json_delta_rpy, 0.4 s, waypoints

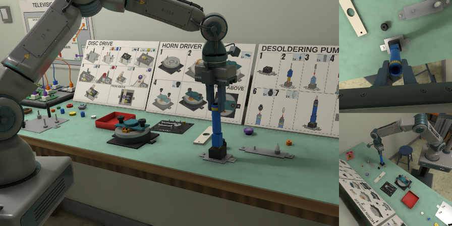R 309 -522 162, 0 1 -100, -53 -85 -1, 24. Base. Camera -769 -611 518, 93 19 -32, 18 -98 -8

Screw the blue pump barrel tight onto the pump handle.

{"arm": {"position": {"x": 0.0, "y": -1.8, "z": -0.2}, "rotation": {"roll": -1.1, "pitch": -0.1, "yaw": -48.2}, "grip": 0.14}}
